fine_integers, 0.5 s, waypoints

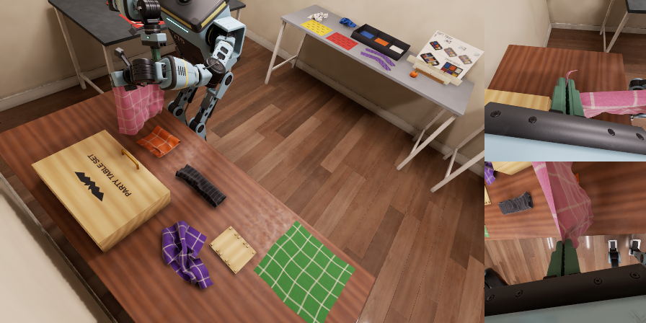R 454 208 329, 16 37 -91, 7 -93 -36, 2. L 666 225 327, 12 -77 -63, -98 1 -20, 2. Base. Camera 1087 1081 1005, -57 -30 -76, -64 75 19
45392,20792,32922,-27517,-547,-2467,180,66563,22508,32696,16555,-18416,9961,225,0,0,0

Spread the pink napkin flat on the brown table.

45296,19272,30243,-27510,-561,-2442,60,66509,21071,30465,16609,-18390,9979,0,6,-14,-3
